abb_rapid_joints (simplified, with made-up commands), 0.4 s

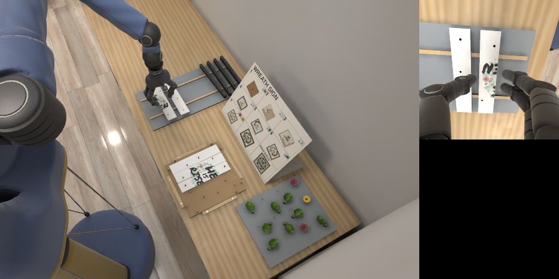R joints 101 -10 136 118 46 -9 58, 549 -458 72, -1 0 -100, -38 93 0, 48, tips 0 -36 176, 15 34 178, -15 35 178. Torso joints 849. Base. Camera -342 -615 1187, 50 -3 -87, -9 -100 -2
MoveAbsJ [100.6,-10.1,135.9,118.1,45.8,-9.3,58.0], v10, fine, tool0;
g_MoveTo 48.0;
Set_thumb [0.0,-36.0,176.2];
Set_index [15.2,34.4,177.7];
Set_middle [-15.2,34.6,177.6];
Set_torso [848.8];
Set_base [0.0,0.0,0.0];

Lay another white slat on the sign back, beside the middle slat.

MoveAbsJ [97.2,-9.8,136.5,115.7,45.8,-11.0,59.5], v100, fine, tool0;
Set_thumb [0.0,-36.1,176.2];
Set_index [15.2,33.7,177.7];
Set_middle [-15.2,34.1,177.6];
Set_torso [850.2];
